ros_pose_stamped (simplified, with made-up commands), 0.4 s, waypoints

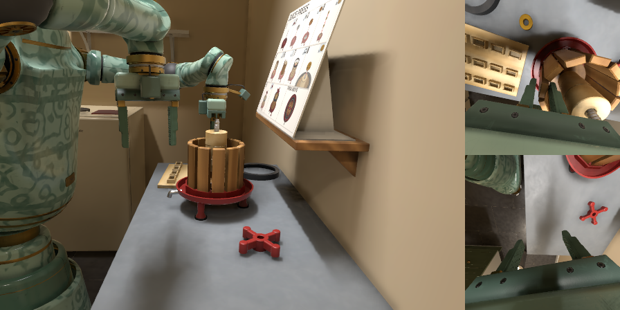R 394 -227 230, 4 -12 -99, 95 30 0, 76. L 530 65 168, 0 0 -100, 3 -100 0, 25. Base. Camera 485 -851 362, 10 96 -24, 99 -10 4
right_pose: {position: {x: 0.3937, y: -0.2270, z: 0.2301}, orientation: {x: 0.591, y: 0.804, z: -0.037, w: 0.050}}
right_gripper: {position: 0.0760}
left_pose: {position: {x: 0.5296, y: 0.0647, z: 0.1683}, orientation: {x: 1.000, y: 0.016, z: -0.002, w: 0.002}}
left_gripper: {position: 0.0253}
base: {forward: 0.0000, left: 0.0000, turn_left: 0.000}

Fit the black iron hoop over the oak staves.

right_pose: {position: {x: 0.3940, y: -0.2268, z: 0.2301}, orientation: {x: 0.591, y: 0.804, z: -0.037, w: 0.049}}
left_pose: {position: {x: 0.5296, y: 0.0651, z: 0.1741}, orientation: {x: 1.000, y: 0.016, z: 0.000, w: 0.002}}
left_gripper: {position: 0.0319}
base: {forward: 0.0001, left: 0.0001, turn_left: 0.000}
